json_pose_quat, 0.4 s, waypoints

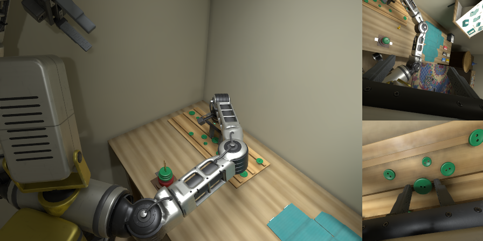R 566 -319 29, 0 0 -100, 61 79 0, 47. L 226 -44 581, 1 -71 -70, -54 -60 59, 110. Base. Camera -181 -378 754, 73 22 -64, 29 -96 0
{"right": {"position": [0.566, -0.319, 0.029], "rotation": [0.000, 0.325, 0.946, 0.000], "gripper": 0.047}, "left": {"position": [0.226, -0.044, 0.581], "rotation": [0.368, 0.887, -0.257, 0.113], "gripper": 0.110}, "base": [0.000, 0.000, 0.000]}

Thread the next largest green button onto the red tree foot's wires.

{"right": {"rotation": [0.001, 0.325, 0.946, 0.000], "gripper": 0.032}}
